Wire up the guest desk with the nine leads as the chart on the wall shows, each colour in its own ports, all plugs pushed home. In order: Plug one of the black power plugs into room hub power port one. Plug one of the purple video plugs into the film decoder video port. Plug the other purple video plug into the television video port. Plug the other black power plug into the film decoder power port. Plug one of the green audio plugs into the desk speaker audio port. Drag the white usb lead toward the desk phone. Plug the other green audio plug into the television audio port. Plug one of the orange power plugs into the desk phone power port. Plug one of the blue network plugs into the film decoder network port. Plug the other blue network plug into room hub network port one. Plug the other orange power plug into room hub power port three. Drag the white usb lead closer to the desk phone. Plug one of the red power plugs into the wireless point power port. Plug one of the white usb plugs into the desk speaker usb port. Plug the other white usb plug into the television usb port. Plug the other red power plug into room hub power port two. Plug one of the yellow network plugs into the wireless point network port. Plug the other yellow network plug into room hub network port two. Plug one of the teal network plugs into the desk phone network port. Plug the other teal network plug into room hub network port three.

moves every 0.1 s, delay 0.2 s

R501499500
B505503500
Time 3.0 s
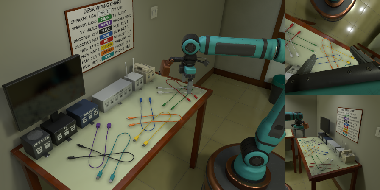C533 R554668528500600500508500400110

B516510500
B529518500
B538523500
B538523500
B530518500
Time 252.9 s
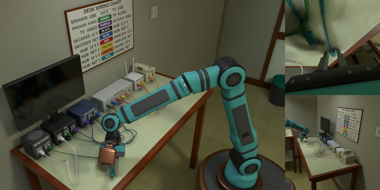C533 R463728439499585447600500499027

hold
hold
R501493500500501500500
R500484499500502500500
R498472495500504500500
R496461488500507500500
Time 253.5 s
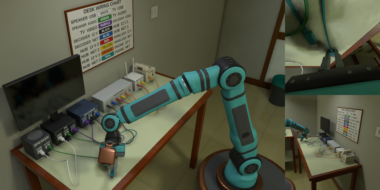C533 R463728439499585447600500498015

R492454478500508500500
R488452468500510500500
R485451462500510500500
R484449460499511501500
R486444465499511501500
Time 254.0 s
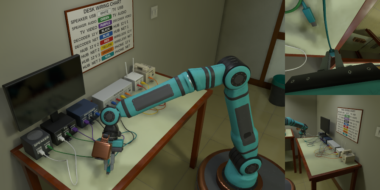C533 R460713431494585448599499488015

R489439474499511501500
R493435484499511501500
R497433492500510500500
R499432499500510500500
R500432503500510500500
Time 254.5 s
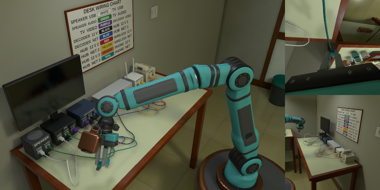C533 R455690420486585449596500473015

R501435505500509500500
R501439505500508501500
R501448505500507501500
R501458503499506500500
R501470502
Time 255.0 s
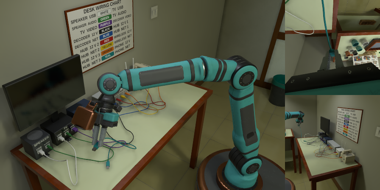C533 R454664420480585451592500462015

R501482501500503500500
hold
R501496501
hold
hold
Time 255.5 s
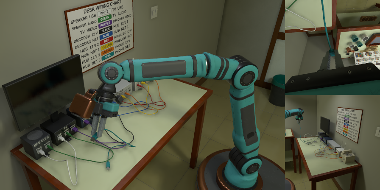C533 R454655421477585452590500457015

hold
hold
R502499502
R508499509499501500500
R515498518499504500500
R525498530499507501500
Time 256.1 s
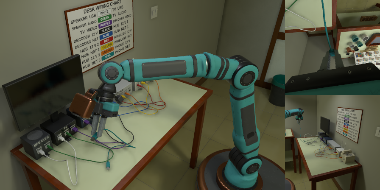C533 R454655421477585452590500457015

R533499541499509501500
R540500549499511501500
R545500554499512501500
R547501557499513501500
R548501558499513501500
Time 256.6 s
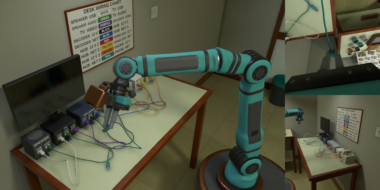C533 R465655435471584453585500447015

R548502559499513501500
R547503559499513501500
R547505559500513501500
R547506559500513501500
R547508559500513501500
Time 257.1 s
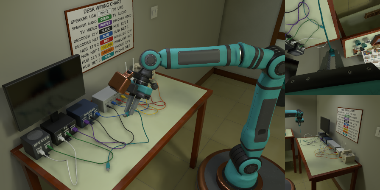C533 R484656458462582457574500433015

R547509559500513500500
R547510559501513500500
R546511559501513499500
R546513560501513499500
R545514560501513499500
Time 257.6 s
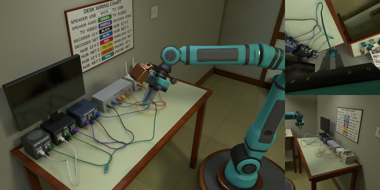C533 R502660482454581464561500421015

R545515560502513499500
R545516560502513498500
R545517560502512498500
R544517561502512498500
R543517561501513498500
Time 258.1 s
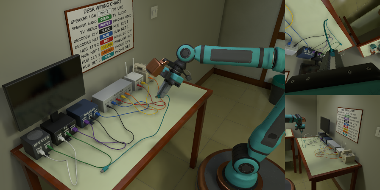C533 R520666506449582473546500411015

R543517562501513498500
R542516563501513498500
R542516563502513498500
R541515564502513498500
R540515565501513498500
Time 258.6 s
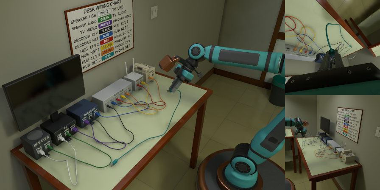C533 R537673530446583482530499405015

R539514566501512498500
R538514567501512498500
R537514567501512498500
R536513568501513498500
R534513569501513499500
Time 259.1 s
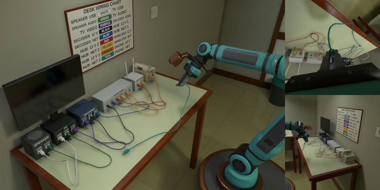C533 R552679556446584492514499401015

R532512570501513499500
R529513572501513499500
R525514573501513499500
R519516574501514499500
R512518575501515499500
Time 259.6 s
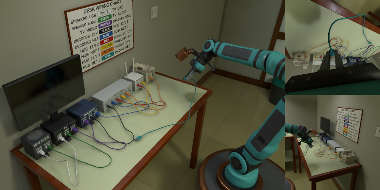C533 R565685583446584502496499400015

R502521574500515499500
R491523573500515499500
R479525569501514499500
R469527564501514500500
R460527558501514500500
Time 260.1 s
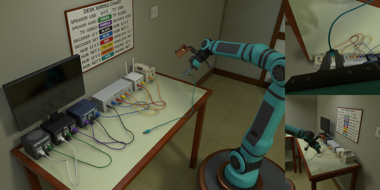C533 R567693612448585512476499403015

R454528553501513500500
R450528549501513500500
R448529548501512501500
R447529546501512501500
R447529545501512501500
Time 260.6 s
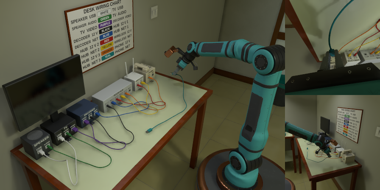C533 R551704635452585521459500409015

R450527541501512500500
R455525536501511500500
R462520529501509500500
R470516522501507501500
R481509513
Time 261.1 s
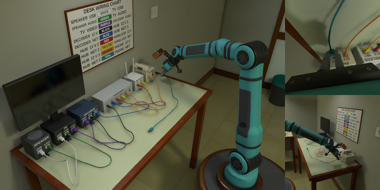C533 R532716651456585529444500417015

R490504506
hold
hold
hold
hold
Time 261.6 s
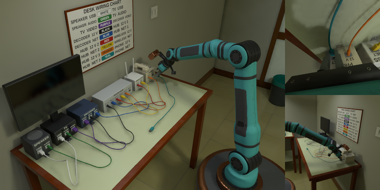C533 R525719656457584532441500420015

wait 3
R501498498
hold
hold
R500498500
R498499501
R496499502501500501500
R495499503
R494498504
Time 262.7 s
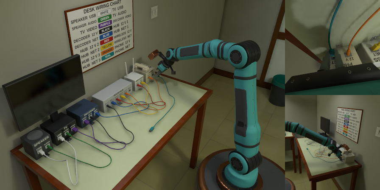C533 R525719656457585532441500420015

R494498504
R494498504
R495499504500500501500
R494498504
R494498504
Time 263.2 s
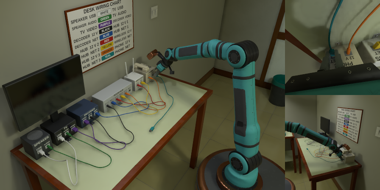C533 R522720657457584532441500420015

R494498504
R493498505
hold
hold
R499498500
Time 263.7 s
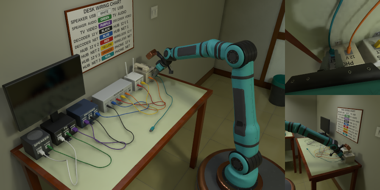C533 R521720659457584532441500420015

R500498499
R501498499
hold
hold
R501498499501500500512
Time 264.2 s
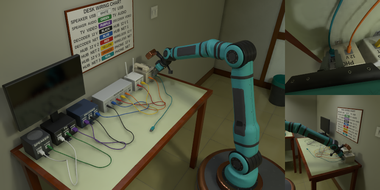C533 R520720659456584532440500420015

hold
hold
hold
R501495497500498500500
R503489494500495500500
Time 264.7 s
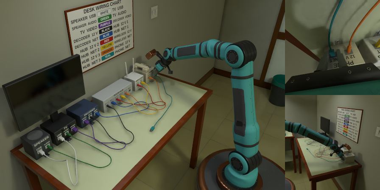C533 R520720659456584533441500420027

R505481487499491500500
R506476476499486499500
R505474463499482498500
R503476451499479498500
R502479441499477497500
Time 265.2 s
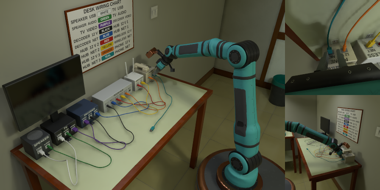C533 R521714654454584527449500414027

R500483433498476497500
R499487428498475497500
R497489426498475497500
R497492424499475497500
R496494424499476497500
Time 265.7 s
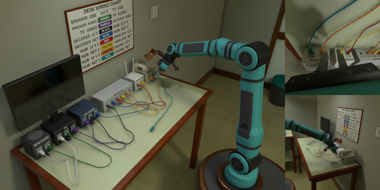C533 R521707630451587511479501402027

R496496423499477497500
R495498424499477497500
R494499423499478497500
R494500424499478497500
R494500424500478498500
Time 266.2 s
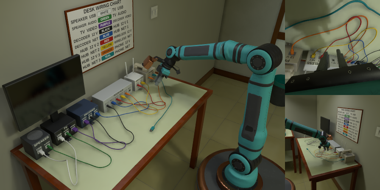C533 R519706600454589495512501401027

R495501424500478498500
R495501424500478498500
R494502424500477497500
R494502425500477497500
R494503425501477497500
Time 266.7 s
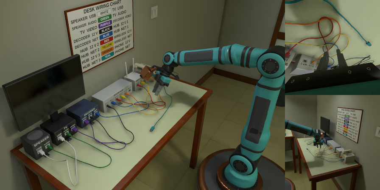C533 R517706570461590483541501409027

R494504426501476498500
R494505426501476498500
R495506429501475498500
R495508433501475498500
R496510440502476498500
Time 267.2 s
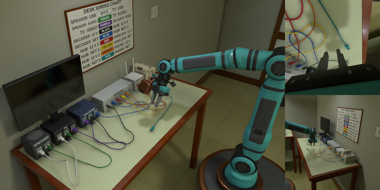C533 R514708541471592474568501427027

R496511450501477498500
R497512462501480498500
R498511475501484499500
R500510485501488499500
hold
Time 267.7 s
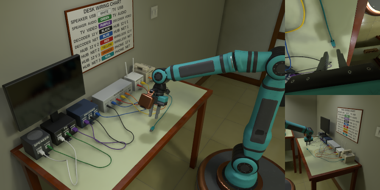C533 R512712520483594469587500451027

hold
hold
hold
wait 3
R500503499497501502500
R500508499494502503500
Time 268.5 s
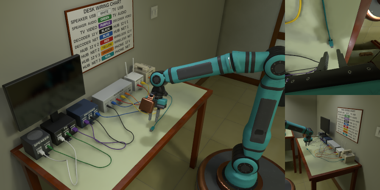C533 R512715518486594469591500459027

R499516499490503505500
R499521499488503506500
R499526499488503506500
R500527499490503505500
R500524499493502503500
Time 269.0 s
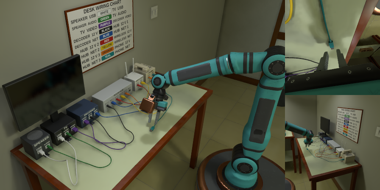C533 R511720517480589459590500456027

R501519499496501502500
hold
R501505500
R501501500
hold
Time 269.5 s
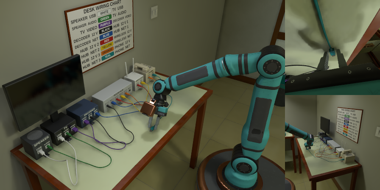C533 R511728517476585453589500454027

hold
hold
hold
R501499500500500500473
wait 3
R501496502500502500500
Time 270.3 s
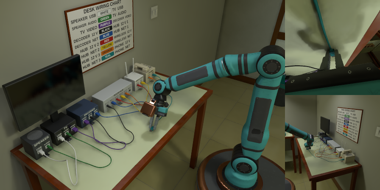C533 R511728517476585453589500454015

R501490507500505500500
R501481515500510501500
R502473522500515501500
R502465528500519501500
R503459531501522500500
R502454532501524500500
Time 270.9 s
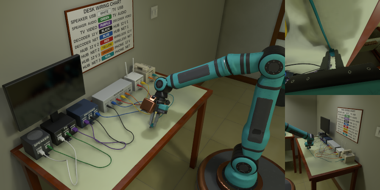C533 R511724521472584455585500447015

R503451531501525500500
R502449529500525500500
R501446527500525500500
R499452527501525500500
R497462530501525500500
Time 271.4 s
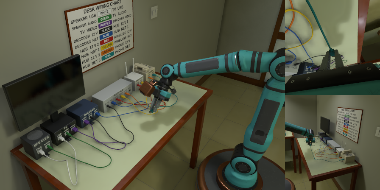C533 R512707534459585466563500422015

R494477535501525501500
R491491541500525501500
R489502546501525501500
R487510550501524500500
R486517553501525500500
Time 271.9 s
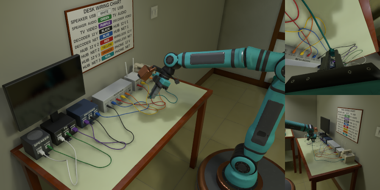C533 R510693547450585482533499406015

R485522555501525500500
R484525555501525500500
R483527555501525500500
R481527553501525500500
R478527550501525500500
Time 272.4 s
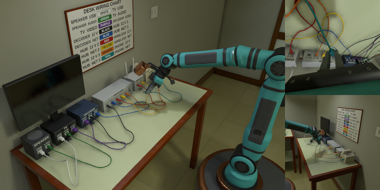C533 R504700568447585500499499400015

R475527547501525500500
R473526545501525500500
R472525540501524500500
R472522535501522500500
R475520527501518500500
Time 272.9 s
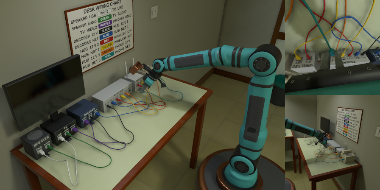C533 R495711588451585518465499406015

R478515521501515500500
R484510514501511501500
R491505507
hold
hold
